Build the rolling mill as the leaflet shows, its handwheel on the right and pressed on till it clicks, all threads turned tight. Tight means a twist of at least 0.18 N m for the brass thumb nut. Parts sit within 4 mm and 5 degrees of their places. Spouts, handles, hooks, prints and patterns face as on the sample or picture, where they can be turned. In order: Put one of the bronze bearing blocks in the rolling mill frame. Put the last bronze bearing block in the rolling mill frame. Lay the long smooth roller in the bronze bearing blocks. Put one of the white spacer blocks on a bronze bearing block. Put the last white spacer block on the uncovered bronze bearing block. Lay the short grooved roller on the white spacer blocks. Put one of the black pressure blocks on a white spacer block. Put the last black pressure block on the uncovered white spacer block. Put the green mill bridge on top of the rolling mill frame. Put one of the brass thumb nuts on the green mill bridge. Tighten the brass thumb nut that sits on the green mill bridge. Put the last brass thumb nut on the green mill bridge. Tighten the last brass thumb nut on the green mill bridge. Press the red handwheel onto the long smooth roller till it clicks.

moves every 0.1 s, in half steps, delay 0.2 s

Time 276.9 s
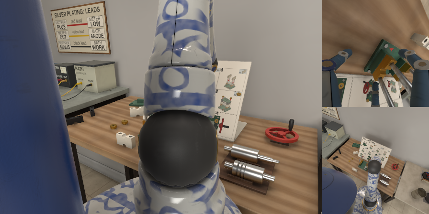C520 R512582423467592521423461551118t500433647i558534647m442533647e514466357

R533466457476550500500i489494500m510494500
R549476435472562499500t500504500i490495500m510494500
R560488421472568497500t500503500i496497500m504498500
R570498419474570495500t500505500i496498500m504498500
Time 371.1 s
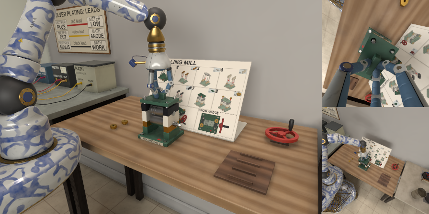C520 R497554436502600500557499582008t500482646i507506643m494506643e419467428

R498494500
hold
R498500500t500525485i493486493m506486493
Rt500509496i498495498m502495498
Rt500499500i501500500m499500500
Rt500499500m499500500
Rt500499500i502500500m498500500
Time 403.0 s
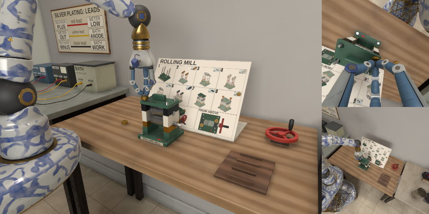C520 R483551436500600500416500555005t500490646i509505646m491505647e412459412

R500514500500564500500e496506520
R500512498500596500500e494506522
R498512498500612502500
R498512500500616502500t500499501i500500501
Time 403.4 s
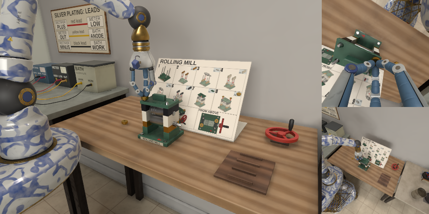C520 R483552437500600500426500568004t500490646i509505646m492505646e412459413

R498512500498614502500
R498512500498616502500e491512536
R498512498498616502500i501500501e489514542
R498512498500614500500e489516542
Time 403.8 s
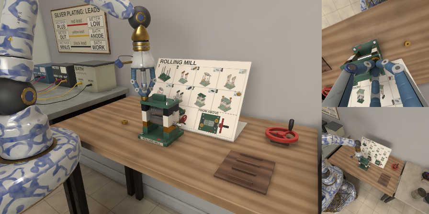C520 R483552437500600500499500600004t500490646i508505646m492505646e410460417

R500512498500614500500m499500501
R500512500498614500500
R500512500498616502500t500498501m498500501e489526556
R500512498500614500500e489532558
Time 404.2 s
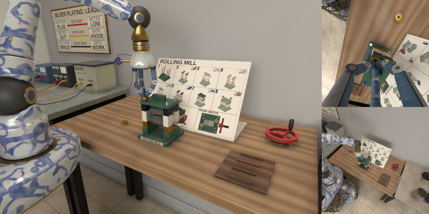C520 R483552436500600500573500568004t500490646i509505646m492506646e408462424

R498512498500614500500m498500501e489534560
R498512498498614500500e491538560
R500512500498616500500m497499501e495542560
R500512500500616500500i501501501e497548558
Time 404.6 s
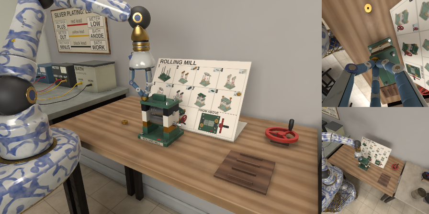C520 R483552437500600501600500494004t500490646i509505646m492505646e405468435

R500512498500616500500m497500501e499550558
R500512500498614500500e501550554
R500512500498614500500i501502501e503552552
R500512500500614500500e505554548
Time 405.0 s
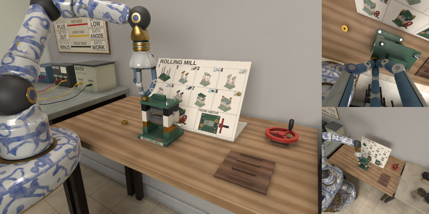C520 R483552436500600501563501422004t500490646i509504646m492505646e404477447

R502510498500614500500e507554544
R502510498498614500500t500498502m497501502e509556542
R502510500498614500500e511556538
R502508500498610500500i502502502e511552532
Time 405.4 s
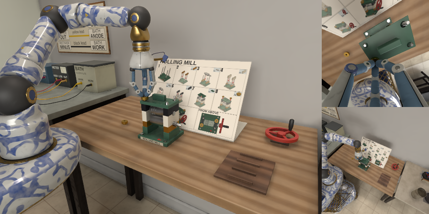C520 R483552437499600501486501401004t500490646i508504646m491504646e405487456

R502500498498586500500e508538522
R502490498498556500500
R502488500500528500500
R500494500500510500500t500500499i500500499m501500499
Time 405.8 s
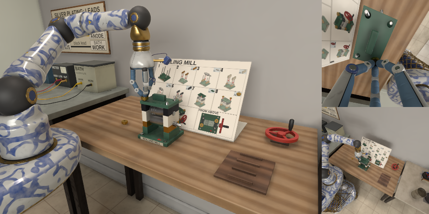C520 R483552436499600500427499432007t500489648i509506648m489505648e407496462

R500498500t500501499i499499499m502500499
Rt500501499i499499499
R500500500500494500500t500501499
R500500500500456500500
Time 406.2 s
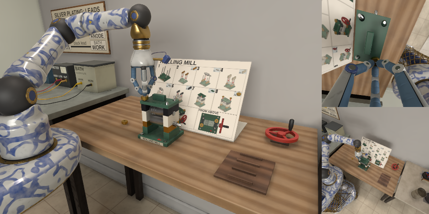C520 R483551436499600500422499438007t500489647i510506647m490505647e407497462

R500500500500416500500e490466480
R498500500500394500500
R500500500500390500500
R500500500500390500500e491452466
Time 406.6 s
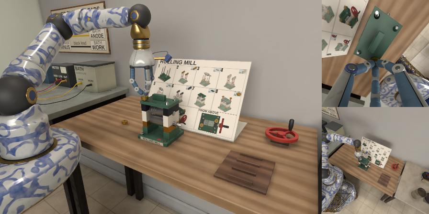C520 R483551436499600500452499412006t500490646i509506647m490506647e406493460

R500500500500390500500
R500500500500390500500e493456460
R498500500500390500500
R500500500500392500500
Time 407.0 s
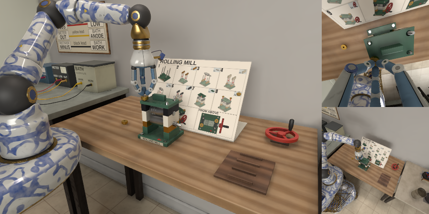C520 R483551437499600500531500405006t500490646i509505647m491506647e404483453

R500500502500392500500e503458452
R500500500502390500500
R500500500500390500500
R500500500500390500500e509468450
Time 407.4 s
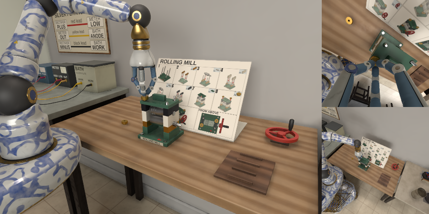C520 R483551437500600500590500456006t500490646i509505647m491506647e404473443

R500500500500392500500
R500500500500392500500
R500500500500392502500e513478454
R500500500500392502500
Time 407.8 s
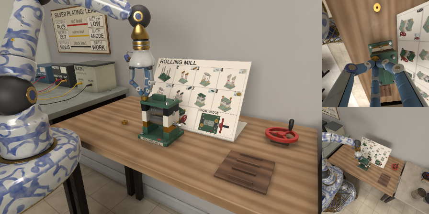C520 R483551436500600500594500535006t500490646i509505647m491506647e406466431

R500500502500390500500
R500500500502390500500e509486466
R498500500500390500500
R500500502500392500500
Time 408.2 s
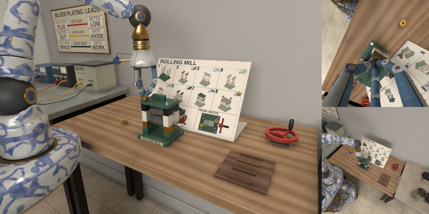C520 R483551436500600500540500592006t500490646i509505647m491506647e409461421

R500500500502392500500
R500500500502392500500
R500500500500390500500e504498486
R500500500500390500500
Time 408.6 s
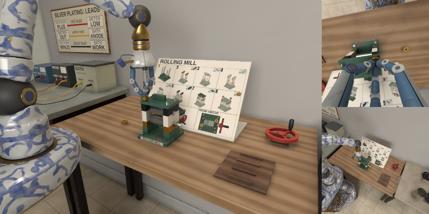C520 R483551436499600500462499593006t500490646i509505647m491506647e411459415

R500502500500400500500
R500508500500452500500
R498516500500510500500
R500514500500564500500
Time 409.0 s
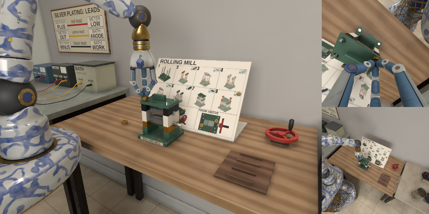C520 R483551436499600500410499544006t500490646i509505647m491506647e412459412

R500512498500598500500e494506522
R500512500498612500500e493508528
R500512500498614500500e493508530
R500512498498616500500e493510530
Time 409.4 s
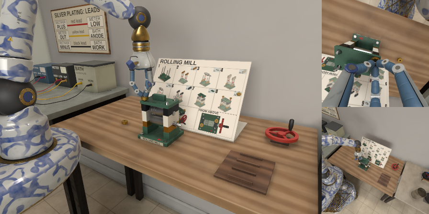C520 R483552437500600501442499581005t500490646i509505646m491505646e412459414

R500512498500614502500e493512534
R500512498500614502500t500500501
R500512498498616502500i499501500
R500512498498614500500t500499501e489518546
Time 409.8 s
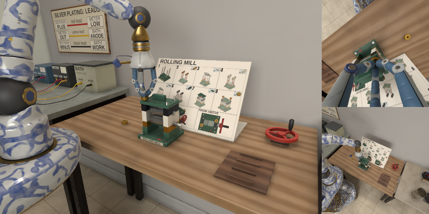C520 R483552437500600501520499598005t500490646i509505646m491506646e410461419

R500512498498614500500e487522552
R500512498498616500500m500499501e489528556
R500512498500614502500t500498501e489532556
R498512500500614500500i499501501m499498501e491534558
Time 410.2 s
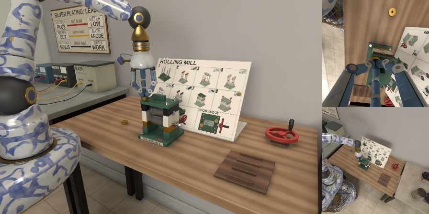C520 R483552437500600500585500552004t500491646i509505646m492506646e407464427

R498512500498616500500t500497501e491538560
R500512500498614500500e495542560
R500512500500614500500m498498501e497546558
R500512500500616500500i500502501m497498501e499550556
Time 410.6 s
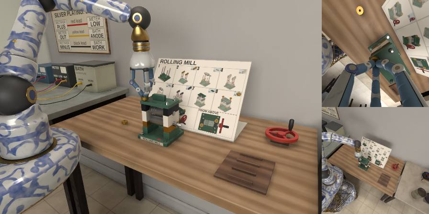C520 R483552436500600500596500473003t500490646i509504646m493506646e405470439

R500512500500616500500i500503501e501552554
R500512500500614500500e503552552
R500512502500616500500m497499501e505554548
R500510502500614500500i501504501e507554544
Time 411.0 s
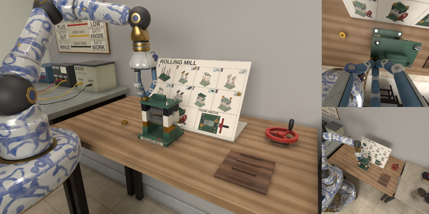C520 R483552436500600500545501411003t500489646i508504646m492505646e404479449

R502510500498614500500m497500501e509556540
R502510500498614500500m497500501e511554536
R502508500500610500500i502503501m497500501e511552532
R502498500500586500500t500498502i503502501
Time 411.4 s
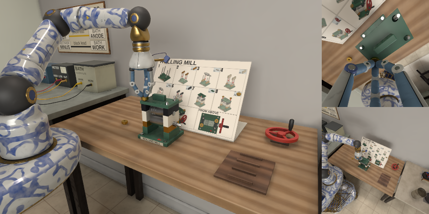C520 R483552436499600500467500406004t500489646i507505646m491504646e405490458

R502488500500556500500
R502488500500530500500t500499501i502500500m499501500
Rt500501499i500498500m501501500
Rt500502499m502501500
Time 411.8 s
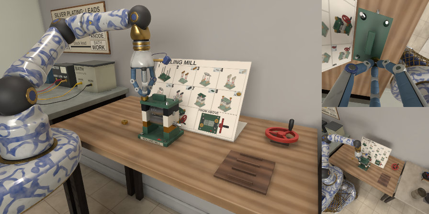C520 R483551436499600500422500437008t500488648i510507647m489504647e407497462

hold
R498500500500492500500
R500500500500456500500
R500500500500416500500e490466480
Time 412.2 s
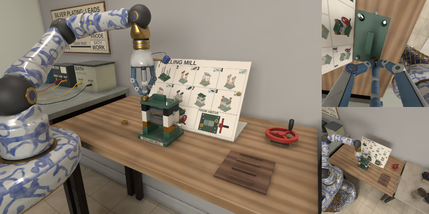C520 R483551436499600500422500438006t500489647i509506647m490505647e408497462

R500500500500394500500
R500500500500390500500
R500500500500390500500e489454466
R500500500500392500500
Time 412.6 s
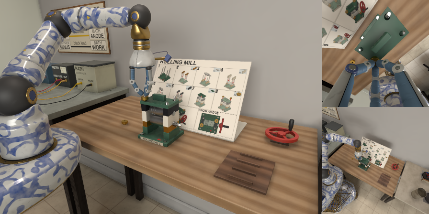C520 R483551436499600500472500404005t500490647i509506647m491505647e406491459

R500500500500392500500
R500500500500390500500e493454458
R498500500502390500500
R498500502502390500500e499458452
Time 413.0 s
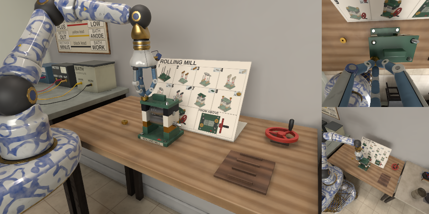C520 R483551436499600500549500413005t500490647i509506647m491505647e404480450

R500500500500392500500
R500500500500392500500
R500500500500392500500e507466448
R500500500500392500500
